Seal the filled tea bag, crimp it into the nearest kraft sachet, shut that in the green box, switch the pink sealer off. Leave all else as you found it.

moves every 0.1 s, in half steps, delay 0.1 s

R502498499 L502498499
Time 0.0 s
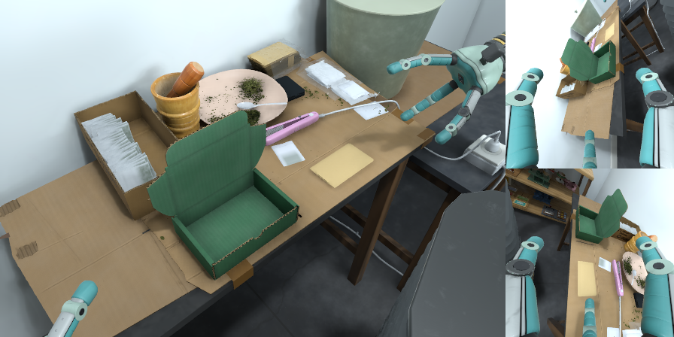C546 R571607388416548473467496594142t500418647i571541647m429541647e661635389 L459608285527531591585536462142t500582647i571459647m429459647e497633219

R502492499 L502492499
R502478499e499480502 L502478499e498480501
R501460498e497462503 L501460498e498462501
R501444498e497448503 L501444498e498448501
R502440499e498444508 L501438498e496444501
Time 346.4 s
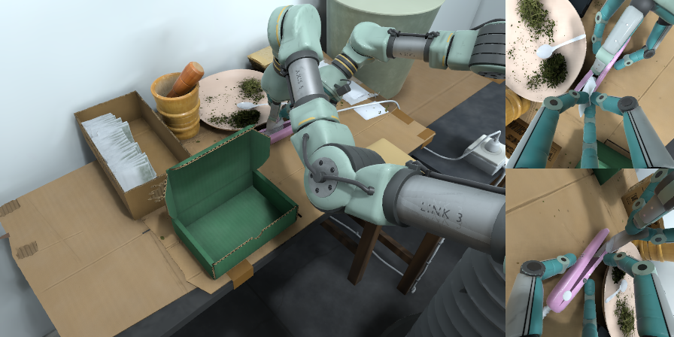C546 R525650434432561460429461559047t500468646i527516646m473516647e615594411 L513635420493596528599504511002t500509645i508495645m493496644e532600338

hold
hold
hold
hold
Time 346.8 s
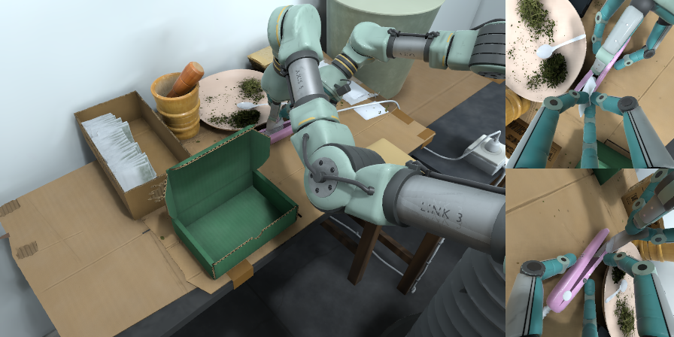C546 R525650434432561460429461559047t500468646i527516646m473516647e615594411 L513635420493596528599504511002t500509645i508495645m493496644e532600338

hold
hold
hold
hold
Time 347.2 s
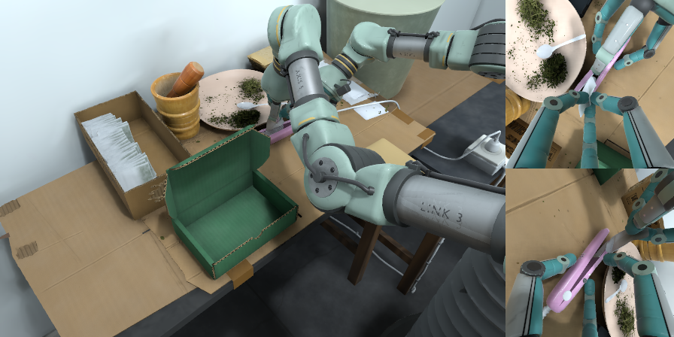C546 R525650434432561460429461559047t500468646i527516646m473516647e615594411 L513635420493596528599504511002t500509645i508495645m493496644e532600338

hold
hold
hold
hold
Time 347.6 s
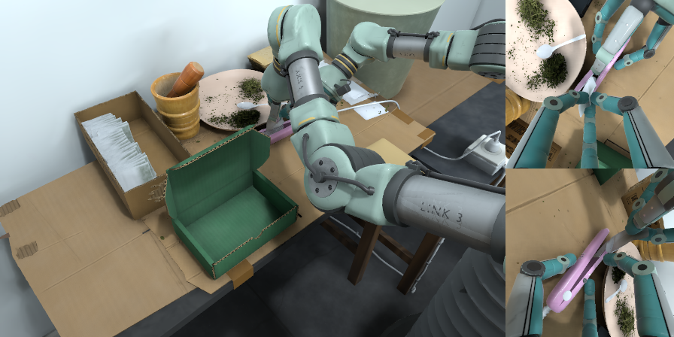C546 R525650434432561460429461559047t500468646i527516646m473516647e615594411 L513635420493596528599504511002t500509645i508495645m493496644e532600338

hold
hold
hold
hold
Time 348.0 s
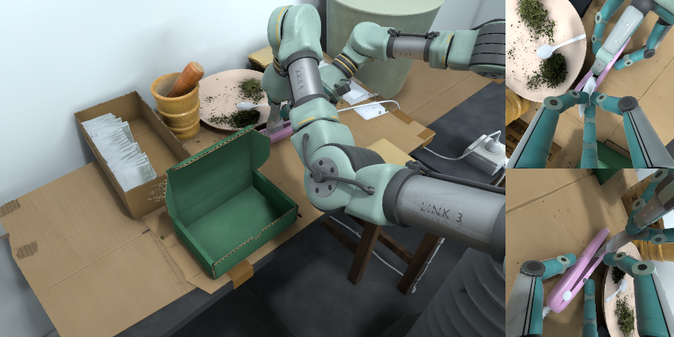C546 R525650434432561460429461559047t500468646i527516646m473516647e615594411 L513635420493596528599504511002t500509645i508495645m493496644e532600338

hold
hold
hold
hold
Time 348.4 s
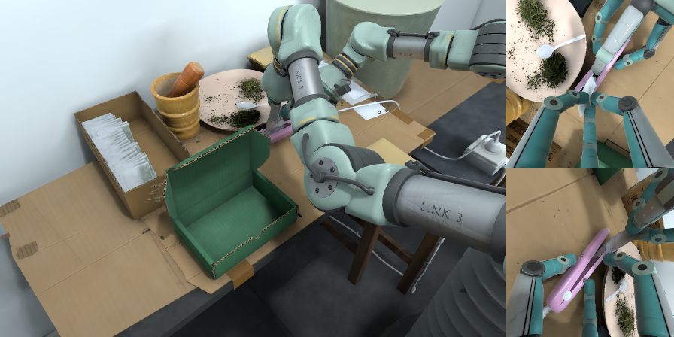C546 R525650434432561460429461559047t500468646i527516646m473516647e615594411 L513635420493596528599504511002t500509645i508495645m493496644e532600338

hold
hold
hold
hold
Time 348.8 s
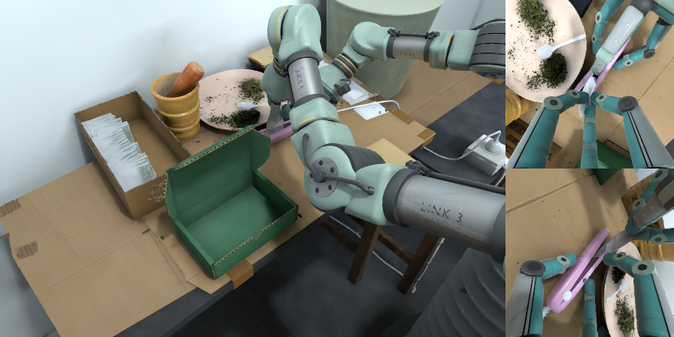C546 R525650434432561460429461559047t500468646i527516646m473516647e615594411 L513635420493596528599504511002t500509645i508495645m493496644e532600338

hold
hold
hold
hold
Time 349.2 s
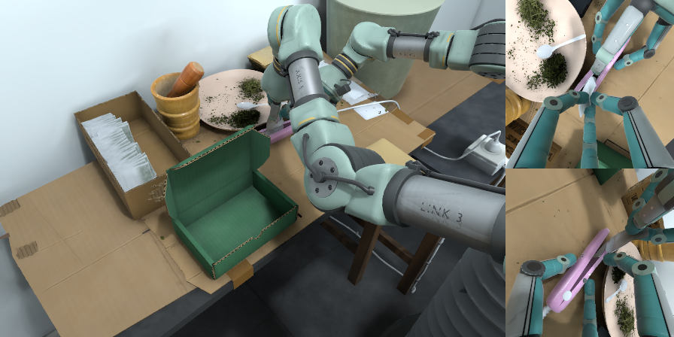C546 R525650434432561460429461559047t500468646i527516646m473516647e615594411 L513635420493596528599504511002t500509645i508495645m493496644e532600338

hold
hold
hold
L498500493499500502500
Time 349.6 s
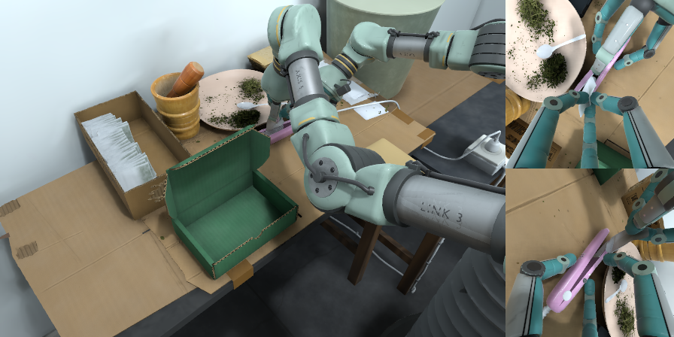C546 R525650434432561460429461559047t500468646i527516646m473516647e615594411 L513635420493596528599504511002t500509645i508495645m493496644e532600338

L495506490499500504500
L493512489498500506500
L496514493498500508500
L503516497496500507500
